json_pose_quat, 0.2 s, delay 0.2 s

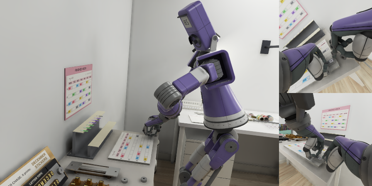R 330 91 38, 20 67 -72, 83 28 49, 0, tips 21 44 80, 18 48 125, 6 43 74, -10 40 66. L 333 143 18, 5 4 -100, -100 -3 -6, 1, tips 17 -34 107, 19 -55 108, 6 -43 69, -10 -41 61. Base. Camera 246 1287 519, 14 -97 -21, -98 -16 8
{"right": {"position": [0.330, 0.091, 0.038], "rotation": [0.091, -0.479, -0.794, -0.365], "gripper": 0.000, "thumb": [0.021, 0.044, 0.080], "index": [0.018, 0.048, 0.125], "middle": [0.006, 0.043, 0.074], "ring": [-0.010, 0.040, 0.066]}, "left": {"position": [0.333, 0.143, 0.018], "rotation": [0.034, -0.717, 0.696, -0.004], "gripper": 0.001, "thumb": [0.017, -0.034, 0.107], "index": [0.019, -0.055, 0.108], "middle": [0.006, -0.043, 0.069], "ring": [-0.010, -0.041, 0.061]}, "base": [0.000, 0.000, 0.000]}

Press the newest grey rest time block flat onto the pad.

{"right": {"position": [0.330, 0.109, 0.031]}, "left": {"position": [0.334, 0.142, 0.012], "gripper": 0.000, "thumb": [0.017, -0.035, 0.106], "index": [0.019, -0.054, 0.107]}}
